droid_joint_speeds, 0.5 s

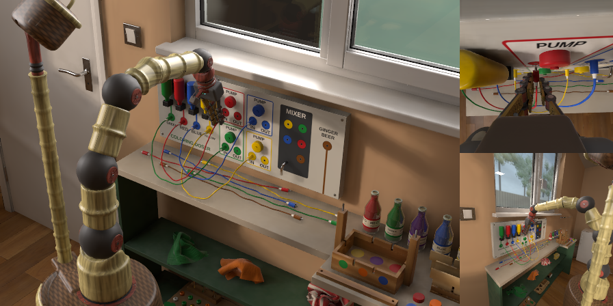R joints -27 4 21 77 -2 56 6, 627 298 246, 33 14 -93, 38 -93 0, 13. Torso joints 16. Base. Camera -512 -1530 1346, 47 73 -50, 84 -54 0

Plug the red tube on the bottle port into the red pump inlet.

[0.01, 0.05, -0.02, -0.06, 0.00, 0.01, -0.01, 0.92, 0.000, -0.001, 0.000, 0.001]
